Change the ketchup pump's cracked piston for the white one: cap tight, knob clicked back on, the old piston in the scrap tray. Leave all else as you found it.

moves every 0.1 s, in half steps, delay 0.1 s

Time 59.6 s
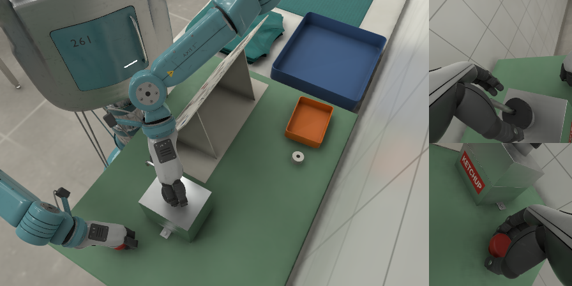C558 R439704303500600500600500495034t516522624i524572625m506570625e357652342 L475660323500600500462500592071t515496625i521410626m504410625e519585390

Rm500510500
Ri500501500m501507500
Ri500495501
Ri501494501m501503500
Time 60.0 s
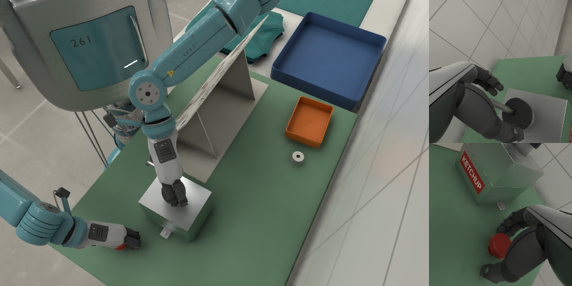C558 R439704303500600500600500495059t516511624i523587625m506583625e357652342 L475660323500600500462500592071t515496625i521410626m504410625e519585390

Rm500502500
Ri500498500
R500494500 L500506500t500502500i500498500
R500484500m500500501 L500516500t500494500i500503500m500503500
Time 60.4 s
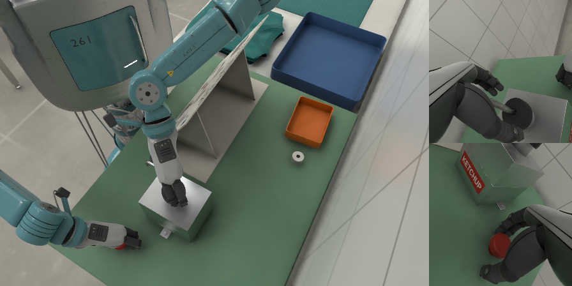C558 R439704303500600500600500495058t516511624i524583625m507585625e357652342 L475660323500600500462500592071t515496625i521410626m504410625e519585390

R500466500m500498500 L500528500t500500499i500500499m500502500
R500444500 L500538500t500498499i500502499m500504500
R500430500m500498500 L502538501t500497500i500503500m500504500
R502424501 L502532501t500494500i500504500m500502500e495516495
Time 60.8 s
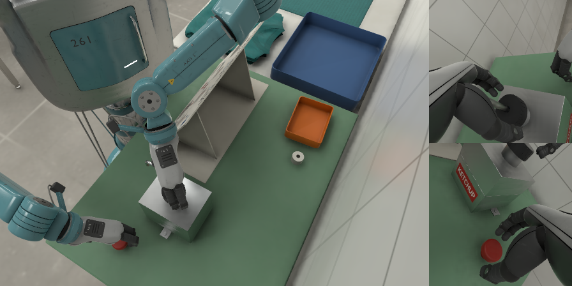C558 R439695303500600500600500495057t516511624i524582625m507583625e356650341 L475667323500600500462499592068t515495624i521411625m504413625e518589390

R500434500 L500520500t501483499i500511500m500505499e497506497
R500456500 L500510500t500497500i500504500m500504500
R500476500 L500504500t500495500i500507500m500509500
L501502498t499503500i500510500m500512500
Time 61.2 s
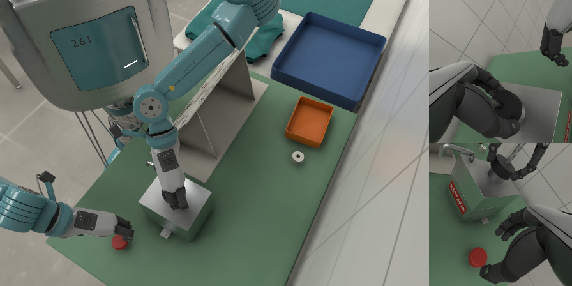C558 R439683303500600500600500495056t516511624i524582625m507583625e355647338 L475670323500600500462500592052t516486624i521419625m504418625e518591389

R501498498 Lt499500500i500508500m500508500
Lt501484498i500507499m500501499
Lt502467493i499514497m500503498
Lt504458488i499520495m500508497
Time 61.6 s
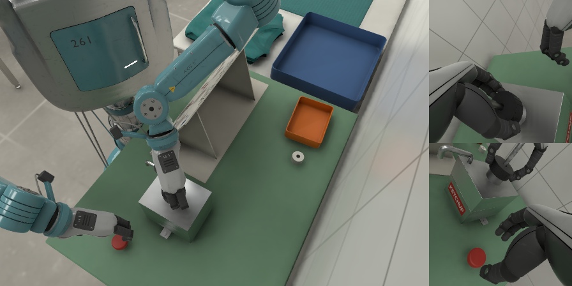C558 R439683303499600501600501495056t516511624i524582625m507583625e355646337 L475670323500600500461500592048t515486624i521424626m504423625e518591389

Lt503462489i499522494m500510497
Lt504461488i499527493m501515497
hold
Lt504461487i499526493
L501500498500482500500t504460487
L501500498500448500500
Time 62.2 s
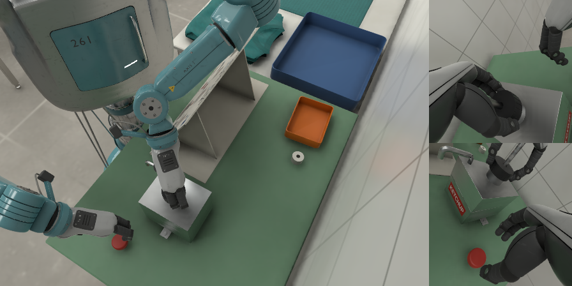C558 R439683303500600500600500495056t516511624i524582625m507583625e355646337 L475670323500600500461500592045t515484624i521424625m504423625e518591389

L502500499500422500500e448512470
L504500499501412498500
L504500499501412498500t510460487
L502500499498414499500e446556478
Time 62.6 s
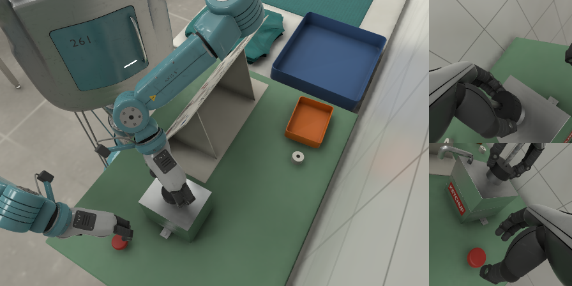C558 R439683303500600500600500495056t516511624i524582625m507583625e355646337 L475670323499600500424499565045t512484624i522424625m505423625e508594383

L502500499498432499500e458560485
L502500499501466498500
hold
hold
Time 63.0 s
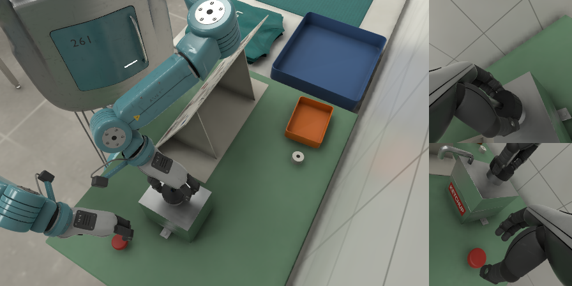C558 R439683303500600500600500495056t516511624i524582625m507583625e355646337 L476670323499600500403499523045t516484625i521424625m504423625e500603380

L501502498
hold
hold
L501500498500500500500
R501500498
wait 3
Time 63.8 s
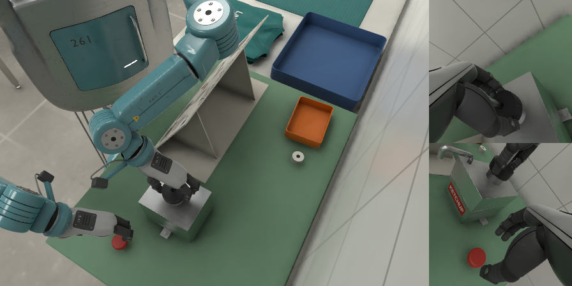C558 R439683303500600500600500495056t516511624i524582625m507583625e355646337 L476670323500600500403500523045t516484625i521424625m504423625e500604380

L504498499t502478496i499513498m500507499e507506504
L509496498t499500500i500501500m500501500e511510505
L511496497t500501500i500499500m500499500e509510504
L512496495t500501500i500498500m500498500e507510504
L511498490i500497500m500496500e503510503
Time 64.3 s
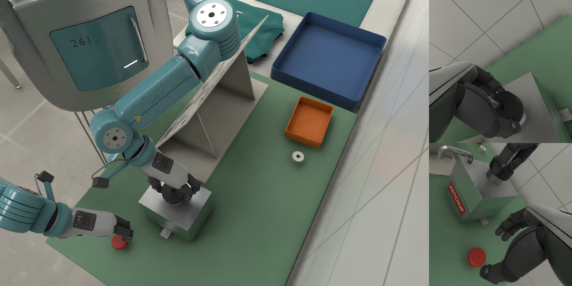C558 R439683303500600501600500495056t516511624i524582625m507583625e355646337 L476670323499600500403499523049t516488625i521424625m504424626e501605380

L510498484t501498500i500496500m500496500e498510501
L513498474t501500499i500494500m500494500
L519498466t500497499i500496500m500497500
R502502501 L534498465t500493500i500498500
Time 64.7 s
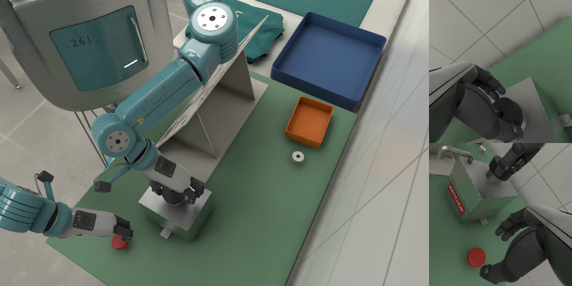C558 R439682303500600500600500495056t516511624i524582625m507583625e355646337 L478670320500600500403500523061t516495625i521419625m504419626e500607380

L546498473t499490500
L555498494t497488500
L556498517t494488500
L541498540t492492499
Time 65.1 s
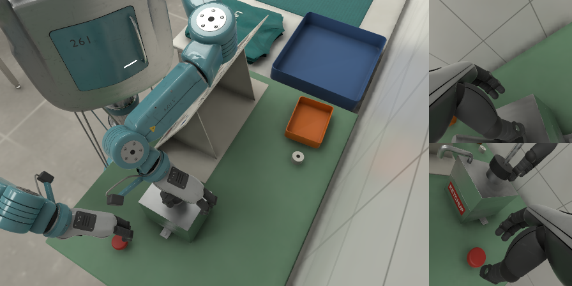C558 R439683302500600501600500495056t516511624i524582625m507583625e355646337 L486669314500600500402500522058t521491624i521417625m504417626e501607381

L519500555t491497500
L492500554t493501500e537494518
L469500546500502500500t495505500e513498505
L452500525t497508500e487498493
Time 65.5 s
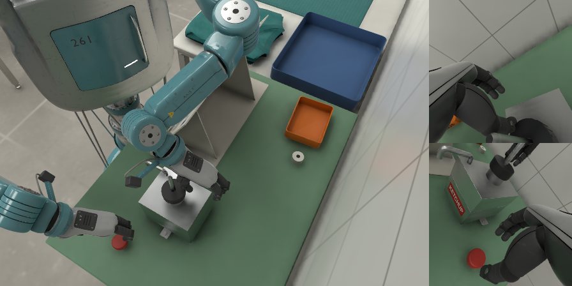C558 R440683303500600500600500495056t516511624i524582625m507583625e355646337 L491669324500600500403500522047t513479624i521417625m504417626e512606385

L445500504t500510500e471504486
L449500480t503510501e456504480
L460500463t508509501
L481498447t511504501
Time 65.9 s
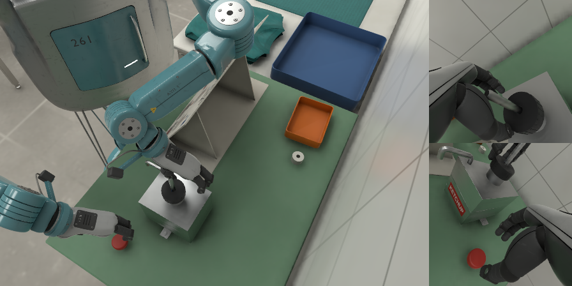C558 R439683303500600500600501495056t516511624i524582625m507583625e355646337 L482669326500600500403500523056t505489623i521417625m504417626e507607383

L505498443t513499501
L531498452t511494501
L547500469t506491501
L554500491t502489501
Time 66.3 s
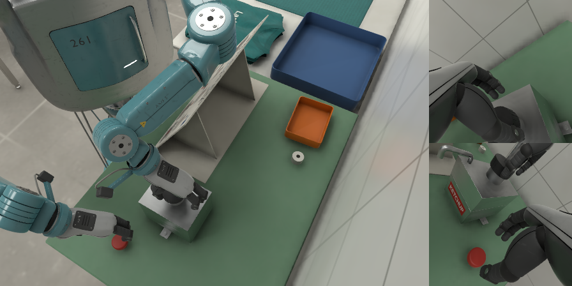C558 R439683302500600500600500495056t516511624i524582625m507583625e355646337 L481669316499600500403499523066t518498624i521417625m504417626e499607380

L554500514t498489500
L542500536t495491500e556490523
L524500552t493495500
L494500554t491500500
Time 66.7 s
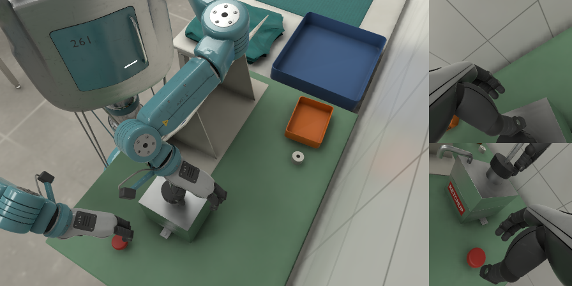C558 R439683302500600501600500495056t516511624i524582625m507583625e355646337 L491668318500600499403500522052t525484624i521417625m504417626e507606383

L469502548t490504500
L449502528t491508500
L441502505t495512500
L445500481t500513501
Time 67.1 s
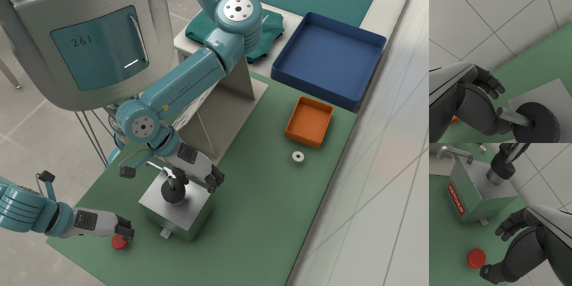C558 R440683303499600500600501495056t516511624i524582625m507583625e355646337 L487668327500600499403500523046t511478623i521417625m504417626e512606385

L458500462t506512501
L483498448t510506501
L504500445t513500501
L529500454t511495501
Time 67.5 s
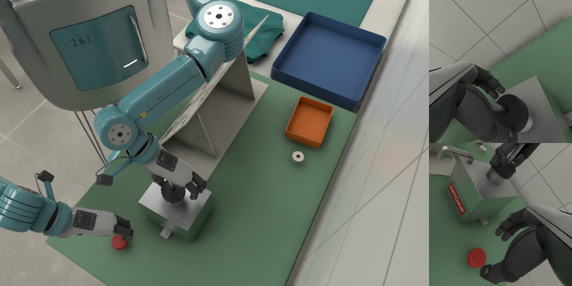C558 R439683303500600500600500495056t516511624i524582625m507583625e355646337 L479668322500600500403500524065t508497623i521417625m504417626e502607381

L546500467t507491501e501490498
L554500489t503489500
L555500512t498488500
L542498536t496490500
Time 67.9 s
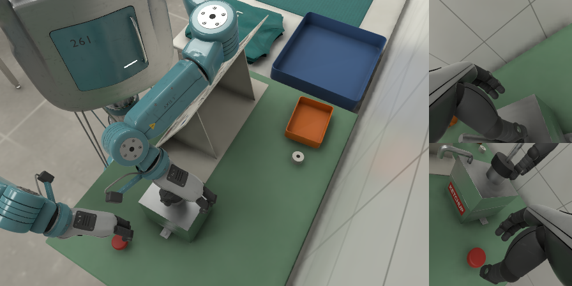C558 R439683302500600501600500495056t516511624i524582625m507583625e355646337 L486668315500600500403500523062t523494624i521417625m504417626e502606381

L524500552
L494500556t491499500
L469502548t490504500
L451502528t492508500
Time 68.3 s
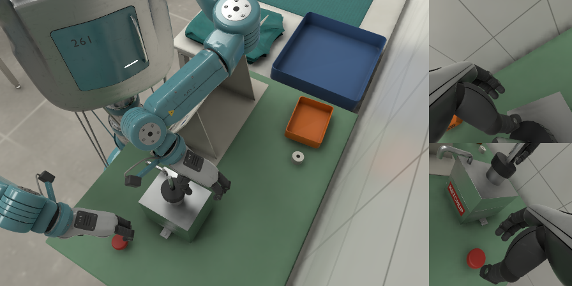C558 R440683303500600500600500495056t516511624i524582625m507583625e355646337 L491667324500600499402500522047t520479624i521417625m504417626e512605385

L443502506t496511501
L447502480t501510501e452498477
L461500461t506508501
L484500450t509503501
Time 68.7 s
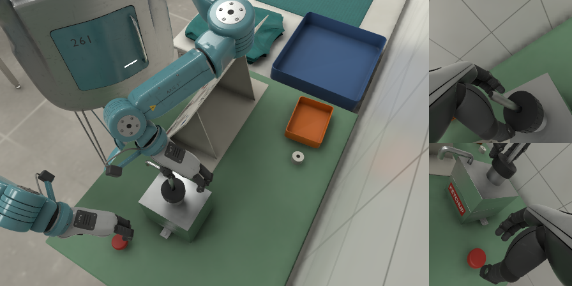C558 R439683303500600500600500495056t516511624i524582625m507583625e355646337 L481668326500600500403500523057t506490624i521417625m504417626e507606383

L505500448t509497501
L529500454t507493500
L544500466t503490500
L554500491t500489500
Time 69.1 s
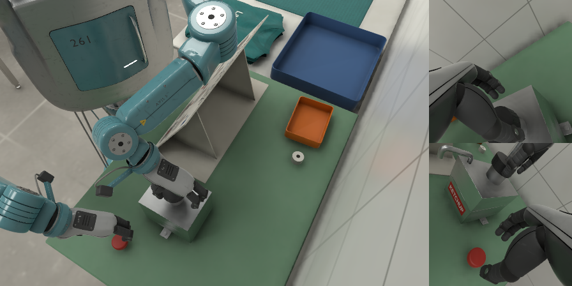C558 R439683303500600500600500495056t516511624i524582625m507583625e355646337 L481668316499600500403499523065t518497624i521417625m504417626e500606380

L554500514t497491500
L542500536t494494500e555492521
L520502551t492499500e550492521
L495500552t494502500
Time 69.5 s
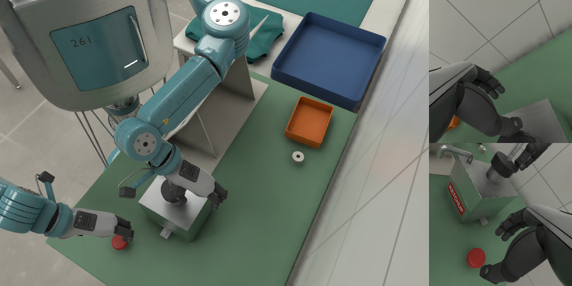C558 R440683303500600501600500495056t516511624i524582625m507583625e355646337 L491667318500600499403500522051t520483624i521417625m504417626e507606383

L472500544t496505500
L454500525t498507500
L447500507t500508500
L450500487t503507500
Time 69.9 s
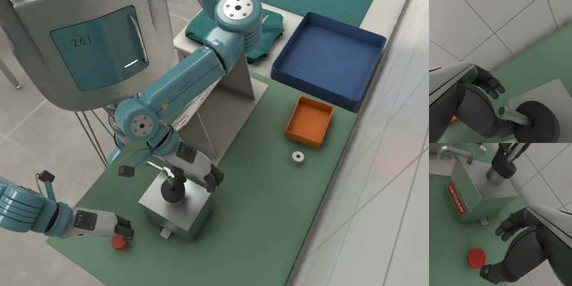C558 R440683303500600500600500495056t516511624i524582625m507583625e355646337 L487667327500600499403500523051t510483624i521417625m504417626e512606385

L461500475t507505501
L478500474t508501501
L489500479i500503500m500503500
L487504486t502498500i500508500m500509500
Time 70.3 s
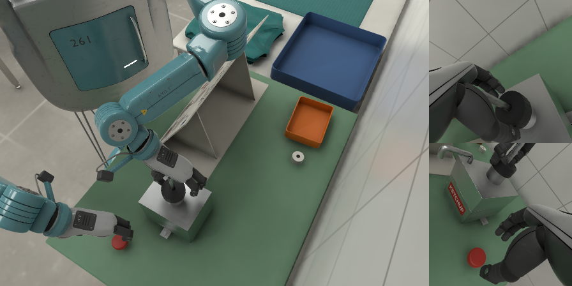C558 R439683303500600500600500495056t516511624i524582625m507583625e355646337 L479668324500600500403500523062t513494624i521417625m504417626e504607382

L483506493t501494500i500502500m500501499
L486504498t501483499i499507499m500503499
Lt502467494i499518496m500508497
Lt499499500i500502500m500502500
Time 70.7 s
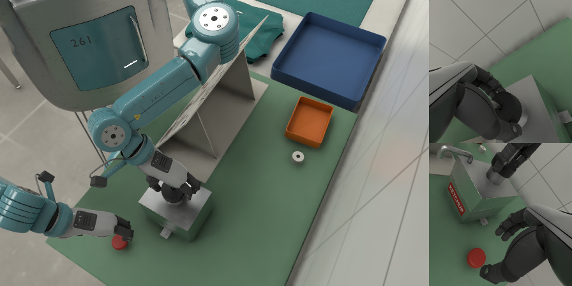C558 R439683303500600500600500495056t516511624i524582625m507583625e355646337 L476668322500600500403500523052t516488624i521422625m504421625e501607380

Lt499493500i500505500m500502500
L500496500t500478496i500514498m501506499e503506503
L500490500t503462490i499523494m501511497e503510503
Lt503461488i499525493m501512497
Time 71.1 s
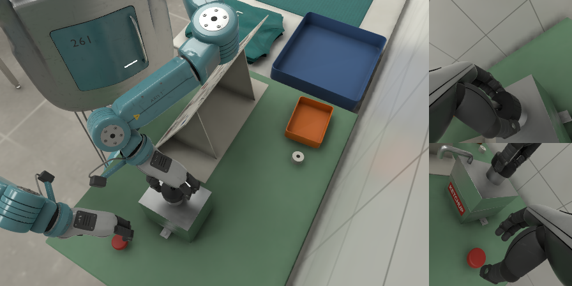C558 R439683303500600500600500495056t516511624i524582625m507583625e355646337 L476668322500600500403500523047t515485624i521424625m504422625e501608381

Lt504461487i499527492m500515496
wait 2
Lt503462488
Ri500501500m500499500 Lt503463489i499526493
Rt499495501i498507501m499488496
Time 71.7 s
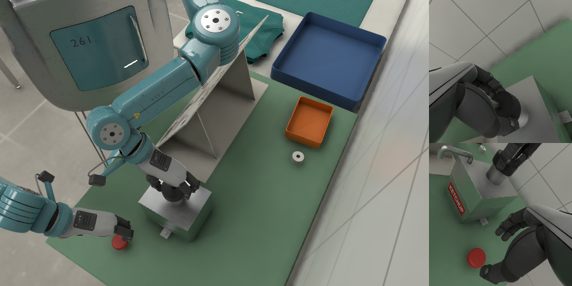C558 R439683303500600500600500495056t516511624i524582625m507583625e355646337 L476667322500600500403500523045t516483624i522425625m504423625e501609381

Rt499486501i495516501m498470480
Rt499480499i494520499m499465461
Rt501482498i494516497m501475456
Rt501489498m501489470
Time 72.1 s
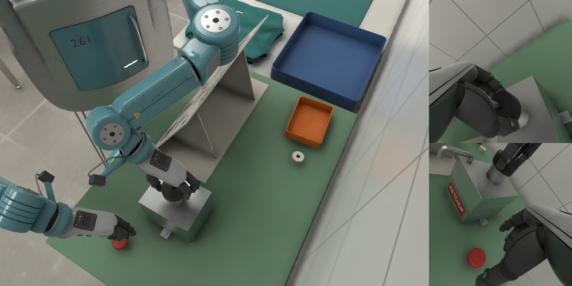C558 R439683303500600500600500495064t515495625i519601626m505549597e355646337 L476667322500600500403500523045t516484624i522425625m504423625e501609381

hold
Rm500499495
hold
R502496501501502498500t499505501i499493501 L500490500t504466490i498523494m501512497
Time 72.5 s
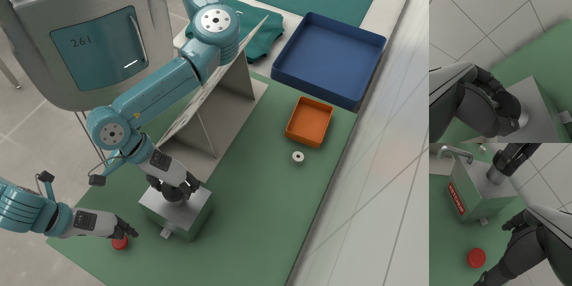C558 R439683303500600500600500495071t515488623i516604624m506543575e355646337 L476667322500600500403500523045t516484624i522425625m504423625e501609381

R504490501503508497500t499511501i499488501 L500474500t503468492i498521495
R505478503505516495500t500512501i500488500 L500446500t503470493i498520496m500511498
R509466504508522494500t500513500 L500418500t503471493i499519496m500510498e507450498
R513458505512528493500t500512500i500493499 L502402499t503472493e503426497
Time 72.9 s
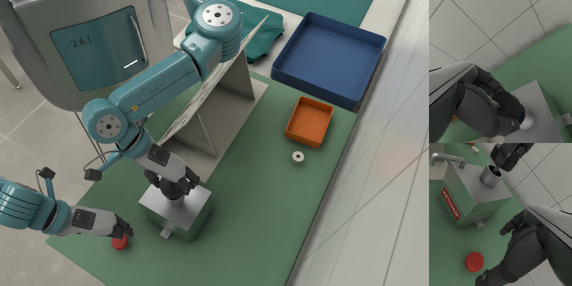C558 R440679303502600503599498487053t515499624i515590626m506543574e355646337 L476659322500600500403500523045t516484624i521425626m504423625e502606381

R514454508515532491500t500512500i500489500 L507406498t502473494i499518496e504420501
R514452508513534491500t500513500i500487500 L520428493500506500500t501472493i499519495e514440508
R514454508513532491500t500511500i500488500 L541462484500514500500t501470493i499520495m501510498e529470514
R516452508513532491500t500510500i500488500 L567490474500522500500t502469492i499521495e544490520
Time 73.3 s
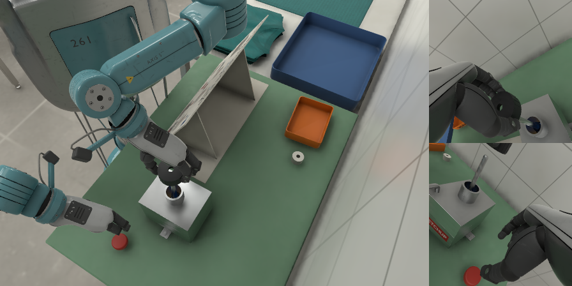C558 R444670305510599511593494464032t515514624i515578625m506543574e355646337 L479642321500600499403500526045t517484624i521425626m504423625e504592381

R516454508513532491500t500509500i500488500 L588508465500528500500t502468491m501511497e555496527
R515454506513534491500t500509500i500490500 L599514460500532500500
R514454508515534491500t500510500i499495500 L604518459501534498500
R514452508515532491500t500502499i500496499 L603524461500536500500
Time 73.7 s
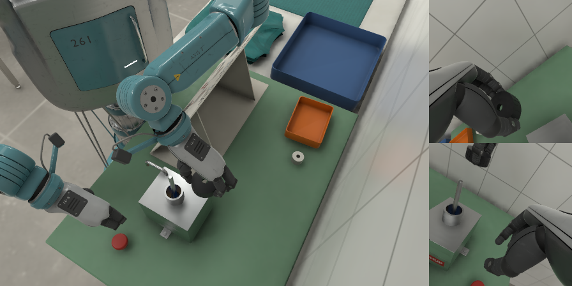C558 R447660307520597517582493442015t515524624i516566625m506543574e357647337 L497643314500600500411500545045t517484624i520425626m504423625e514590386

R514452508513532491500t501514496i502484495m500500498 L599532462500536500500
R514454508513532491500t500502500i500499500m500501500 L585548469498536499500
R516458510513532489500t501509498i501493498m500500499 L562572477498536499500
R518462511513532489500t500495502i499508503m500500501 L537594487498534499500e522546520
